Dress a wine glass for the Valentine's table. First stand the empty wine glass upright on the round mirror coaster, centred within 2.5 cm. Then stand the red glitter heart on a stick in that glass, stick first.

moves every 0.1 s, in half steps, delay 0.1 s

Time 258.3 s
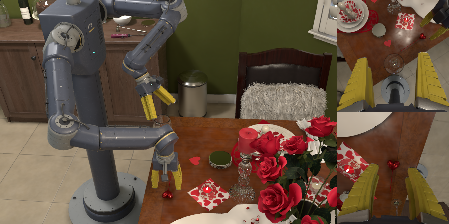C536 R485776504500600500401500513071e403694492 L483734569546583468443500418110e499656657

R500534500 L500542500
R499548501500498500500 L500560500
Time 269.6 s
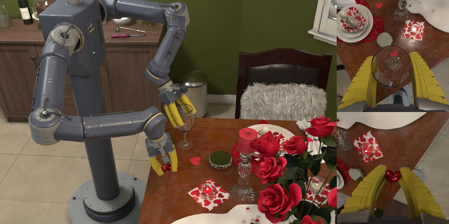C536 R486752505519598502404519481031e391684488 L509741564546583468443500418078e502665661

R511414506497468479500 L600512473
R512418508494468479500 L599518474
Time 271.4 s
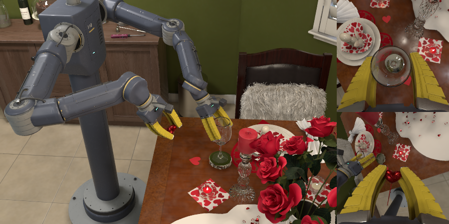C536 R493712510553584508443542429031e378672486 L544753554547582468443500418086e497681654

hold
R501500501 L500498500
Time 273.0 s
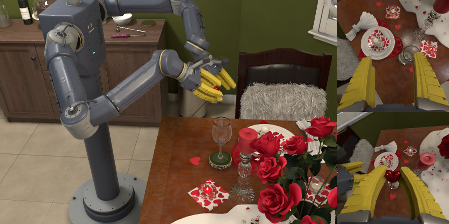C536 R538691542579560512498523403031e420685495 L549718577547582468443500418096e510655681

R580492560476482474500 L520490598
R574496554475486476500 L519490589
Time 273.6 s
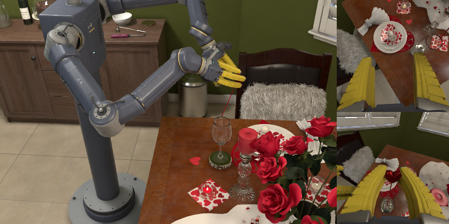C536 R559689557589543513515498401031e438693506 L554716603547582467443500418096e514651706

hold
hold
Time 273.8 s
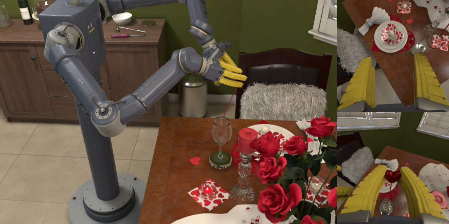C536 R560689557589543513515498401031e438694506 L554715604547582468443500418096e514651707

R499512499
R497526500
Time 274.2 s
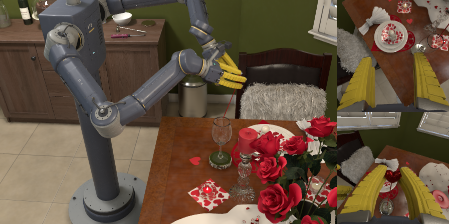C536 R559691557589543513516498401031e438695506 L554715604547582468443500418096e514651707

R493584498500500503500
R492588500500502503500
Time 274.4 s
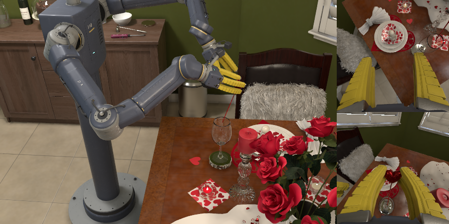C536 R559698557589544514516498401031e436698506 L554715604547582468443500418096e514651706

R492584500
R494578500500500503500
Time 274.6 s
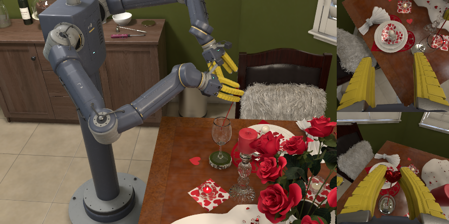C536 R558707557588545513516498401031e434703507 L554715604547582468443500418096e514651706

R496562498
R496544498
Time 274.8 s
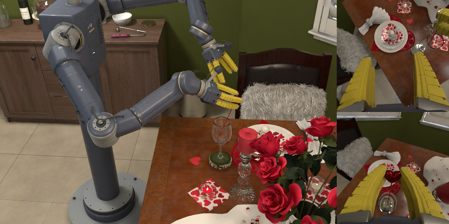C536 R557716557588546513516498401031e432707507 L554715604547582468443500418096e514651706

R497528500
R497516500
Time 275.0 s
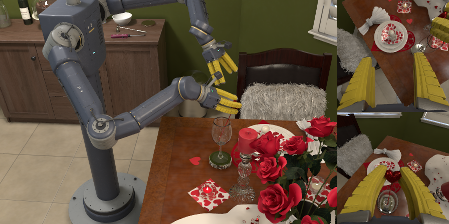C536 R557721557588546513516498401031e431709508 L554715604547582468443500418096e514651706

hold
R500500500
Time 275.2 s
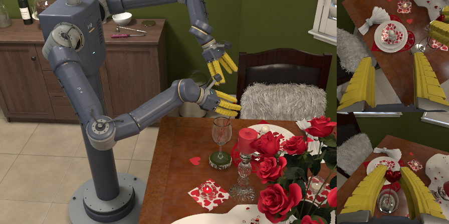C536 R557723557588546513516498401031e430710508 L554715604547582468443500418096e514651706

hold
hold
R500500500500500500540
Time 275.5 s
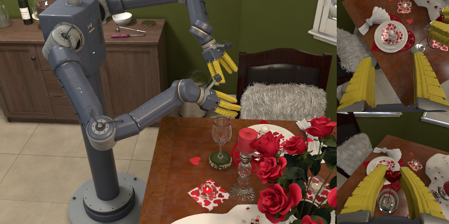C536 R557723557588546513516498401031e430710508 L554715604547582468443500418096e514651706

R500500500500500500540
R500500500500500500540
R500500500500500500540
R500500500500500500540
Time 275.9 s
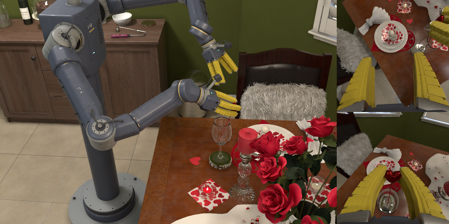C536 R557723557588546513516498401034e430710508 L554715604547582468443500418096e514651706

R500500500500500500540
R500500500500500500533
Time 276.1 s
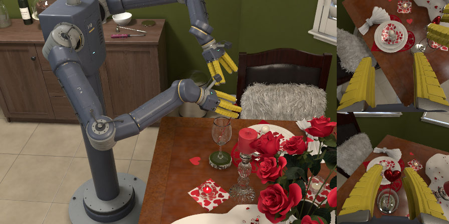C536 R557723557588546513516498401059e430710508 L554715604547582468443500418096e514651706

hold
hold
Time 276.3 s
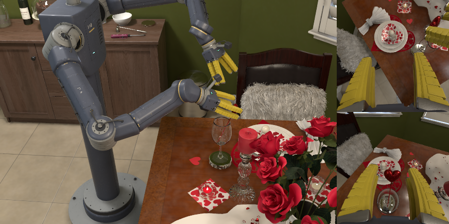C536 R557723557588546513516498401073e430710508 L554715604547582468443500418096e514651706

hold
R497498500
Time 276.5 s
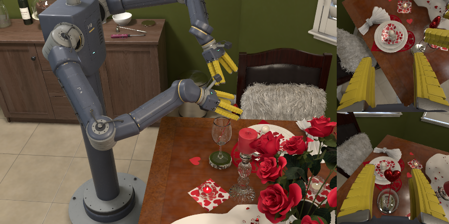C536 R557723557588546513516498401086e430710508 L554715604547582468443500418096e514651706

R492492500
R483480496
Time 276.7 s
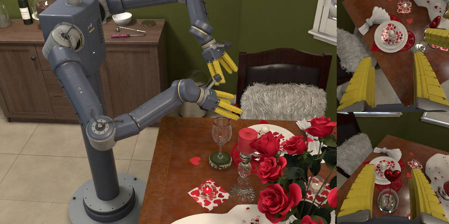C536 R556722557588546513516498401086e430710508 L554715604547582468443500418096e514651706

R470462495
R458446493
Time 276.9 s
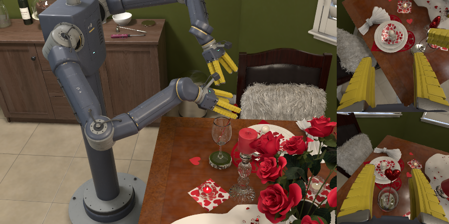C536 R554720556588546513516498401086e429710507 L554715604547582468443500418096e514651706

R447436492
R442432491
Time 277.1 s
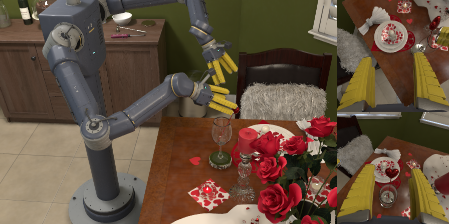C536 R549714556588546513516498401086e427707504 L554715604547582468443500418096e514651707

R444432492
R451438494e471452472
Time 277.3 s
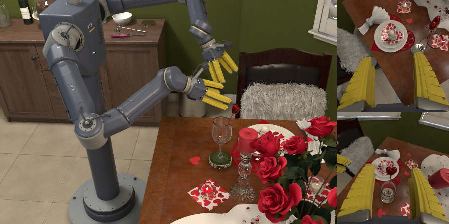C536 R543706555588546513515498401086e423702501 L554715604547582468443500418096e514651707

R465456494
R478472496
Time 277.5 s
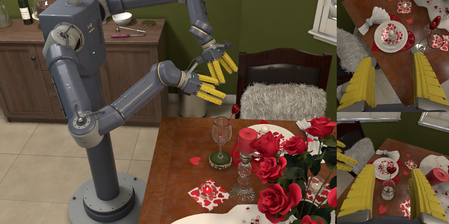C536 R538700554588546513516498401086e420698498 L554715604547582468443500418096e514651707

R489488497
R496494498
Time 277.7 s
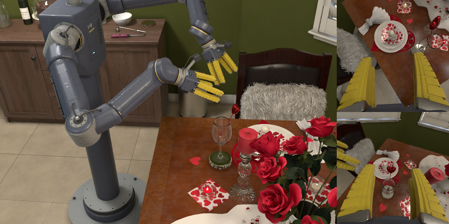C536 R536698554588546513516498401086e418695497 L554715604547582468443500418096e514651707

hold
hold
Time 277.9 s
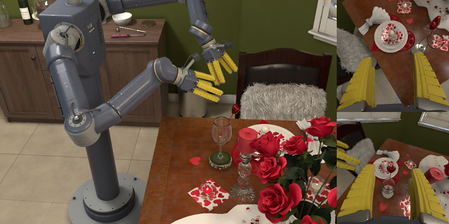C536 R536698554588546513516498401086e418695496 L554715604547582468443500418096e514651707

hold
hold
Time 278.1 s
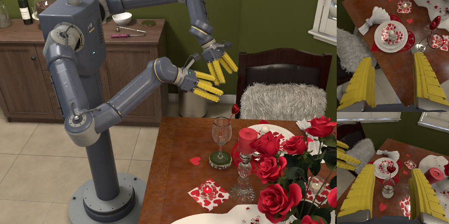C536 R536698554588546513516498401086e418695496 L554715604547582468443500418096e514651706

hold
hold
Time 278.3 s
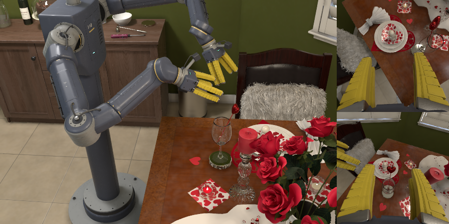C536 R536698554588546513516498401086e418695496 L554715604547582468443500418096e514651706

hold
hold
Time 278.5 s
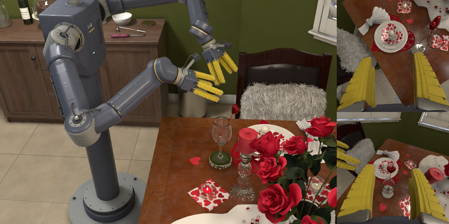C536 R536698554588546513516498401086e418695496 L554715604547582468443500418096e514651706

hold
hold
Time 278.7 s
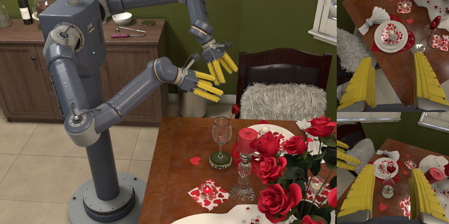C536 R536698554588546513516498401086e418695496 L554715604547582468443500418096e514651706

done
